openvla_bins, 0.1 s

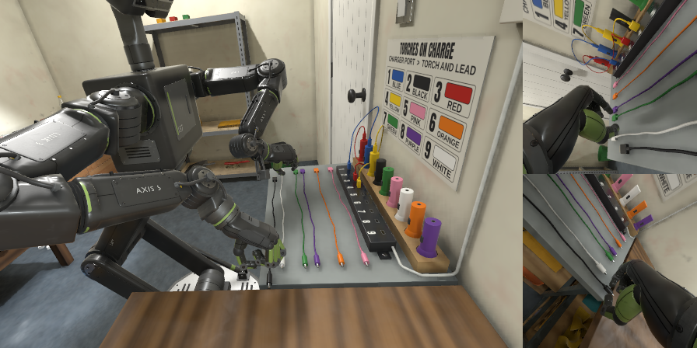R 2 201 544, 10 97 21, 99 -10 2, 7, tips 18 31 105, 18 62 107, 6 43 74, -10 40 65, -21 39 59. L 91 -13 892, 21 51 84, -91 41 -2, 11, tips 15 -28 124, 15 -66 126, 6 -44 74, -10 -40 66, -22 -40 59. Base. Camera 1241, -11 -89 -44

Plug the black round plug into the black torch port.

130 128 128 128 133 128 26 128 128 128 128 128 128 128 128 128 128 128 128 128 128 128 122 129 133 138 132 138 30 128 128 128 128 128 128 128 128 128 128 128 128 128 128 128 128 128 128
